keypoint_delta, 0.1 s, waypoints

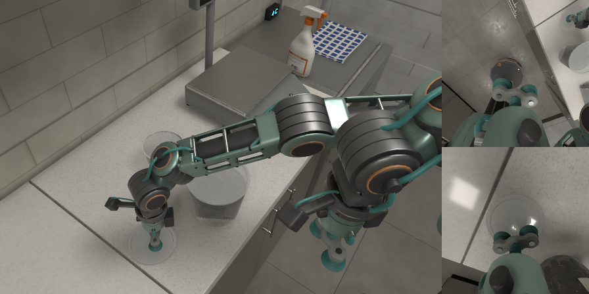R -116 799 448, -1 100 0, -16 -1 99, 0. L 172 457 251, 0 100 0, -16 0 99, 40. Camera 830, 4 73 69, 100 -5 0

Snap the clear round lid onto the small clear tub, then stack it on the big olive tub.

R499504500503499500503499499 L501500500
